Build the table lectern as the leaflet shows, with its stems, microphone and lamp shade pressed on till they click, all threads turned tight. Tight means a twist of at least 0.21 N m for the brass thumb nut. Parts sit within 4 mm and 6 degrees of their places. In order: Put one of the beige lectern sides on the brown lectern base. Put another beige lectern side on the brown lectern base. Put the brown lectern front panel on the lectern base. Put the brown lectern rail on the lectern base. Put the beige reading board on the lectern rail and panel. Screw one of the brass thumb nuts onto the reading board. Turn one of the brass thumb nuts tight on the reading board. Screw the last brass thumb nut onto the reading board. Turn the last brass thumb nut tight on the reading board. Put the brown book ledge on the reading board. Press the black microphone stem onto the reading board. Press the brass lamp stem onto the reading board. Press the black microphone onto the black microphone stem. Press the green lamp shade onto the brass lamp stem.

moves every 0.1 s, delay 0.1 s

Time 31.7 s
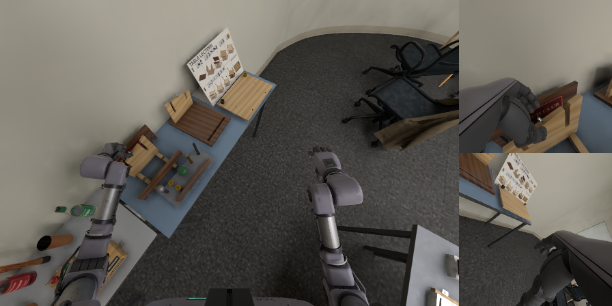C566 R592657304532593520487483598096t515488623i526605624m505606625r484606622l460602603e584648197 L376671324520593531580503440037t515479624i523427625m505428625r487428622l467427609e397640213 E500567

L503523503
L502519502
L501515502
L501511502
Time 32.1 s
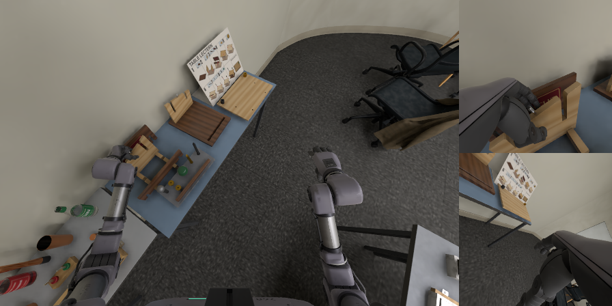C566 R592657304532593520487483598096t515488623i526605624m505606625r484606622l460602603e584648197 L377680326520593531580503440037t515479624i523427625m505428625r487428622l467427609e402642215 E500567

L501508502
L501504501
L500502500
hold
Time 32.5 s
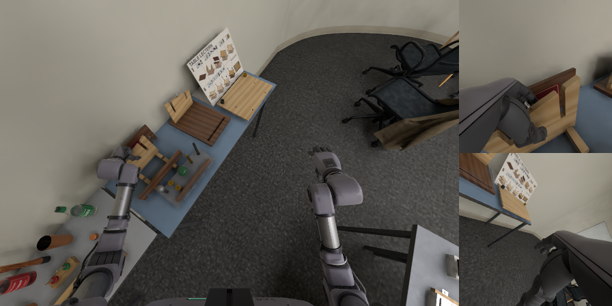C566 R592657304532593520487483598096t515488623i526605624m505606625r484606622l460602603e584648197 L377683326520593532580503440037t515479624i523427625m505428625r487428622l467427609e404643215 E500567

hold
Lt500498500i500501500m500502500r500503500l500502500
Lt500495500i500504500m500505500r501506500l501505500
hold
Lt500496500i500504500m500505500r501506500l501505500
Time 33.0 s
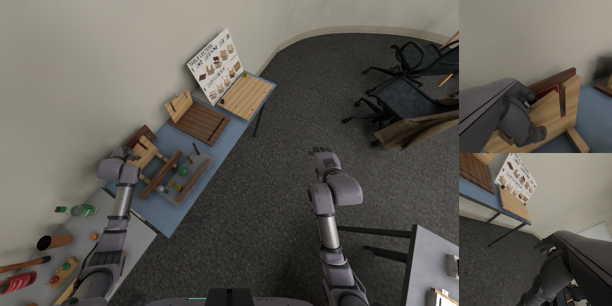C566 R592657304532593520487483598096t515488623i526605624m505606625r484606622l460602603e585648197 L377683326520593532580503440031t515476624i523430625m505431625r487432622l467430609e404643215 E500567

Lt500497500i500504500m500505500r501506500l501505500
Lt500497500i500504500m500505500r501506500l501505500
Lt500497500i500504500m500505500r501506499l501505500
Lt500497500i500504500m500505500r501506499l501505500
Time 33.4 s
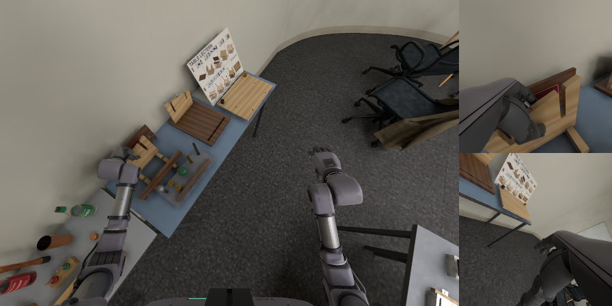C566 R592657304532593520487483598096t515488623i526605624m505606625r484606622l460602603e585648197 L377683326520593532580503440022t515472624i522434625m505437625r488439622l468436610e404643215 E500567

Lt500496500i500504500m500505500r501506500l501506500
Lt500496500i500504500m500505500l501506500
Lt500496500i500504500m500505500r500505500l501506500
Lt500496500i500504500m500505500r500505500l501506500
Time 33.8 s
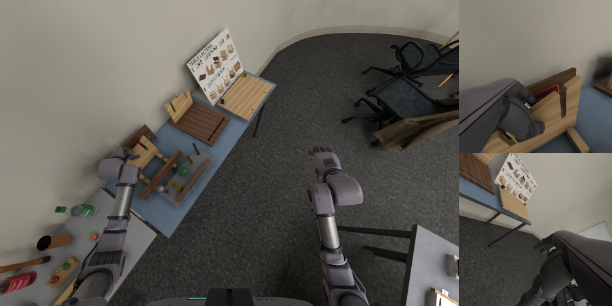C566 R592657304532593520487483598096t515488623i526605624m505606625r484606622l460602603e585648197 L377683326520593532580503440013t515468624i522439625m505443626r489445622l470443610e404643215 E500567

Lt500501500i500504500m500503500r500501499
L500500500i500505500m500500499
Li500505500r500499499
Li500505500
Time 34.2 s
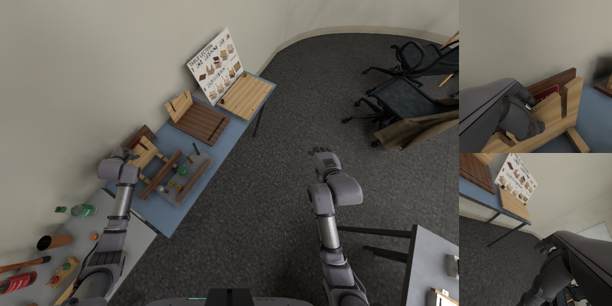C566 R592657304532593520487483598096t515488623i526605624m505606625r484606622l460602603e585648197 L377683326520593532580503440011t515470625i521443625m505445626r489446622l471448610e404643215 E500567

Lt501490497i500504498m500502499l500501500
Lt503471489i499512494m500507497r500503499
Lt506456478i498521489m500512495r500505498
Lt507455474i498525487m500513494r500506498l500503499
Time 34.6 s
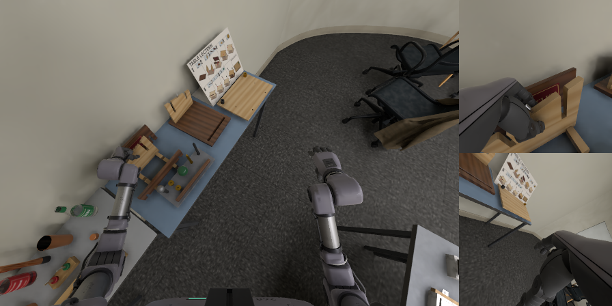C566 R592657304532593520487483598096t515488623i526605624m505606625r484606622l460602603e585648197 L377683326520593531580503441008t515468624i521445625m505445625r489446621l471448610e404643215 E500567

L500499500i498526486m500514493l500504498
L500496500t507456474m500515492l500505498
L500491500i498527485r501507497l500504499
L500486500i498527486l500503499
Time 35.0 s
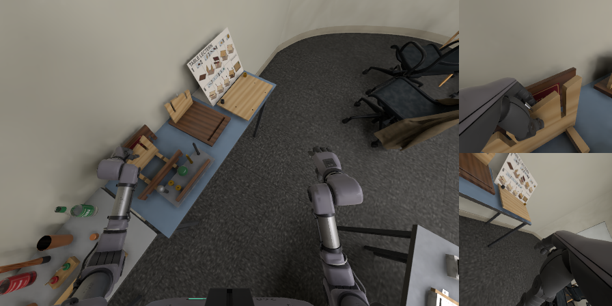C566 R592657304532593520487483598096t515488623i526605624m505606625r484606622l460602603e585648197 L377683326520593531580503440006t515466624i521445625m505446625r489446622l471449609e403643215 E500567

L499482500
L499473500
L502466499
L508465492
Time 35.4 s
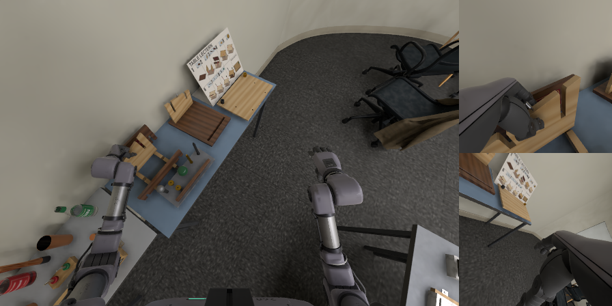C566 R592657304532593520487483598096t515488623i526605624m505606625r484606622l460602603e585648197 L377673326520593532580503440006t515466624i521445625m505446625r489448621l471450609e398640215 E500567

L516471483
L519484479
L519493480
L512498488
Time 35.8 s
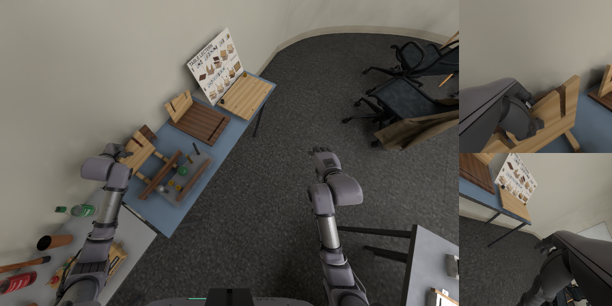C566 R592657304532593520487483598096t515488623i526605624m505606625r484606622l460602603e585648197 L384663319520593532580503441006t515466624i521445626m505446625r489448621l471450609e396639208 E500567

hold
hold
Lt506456474i498527485l499501500
hold
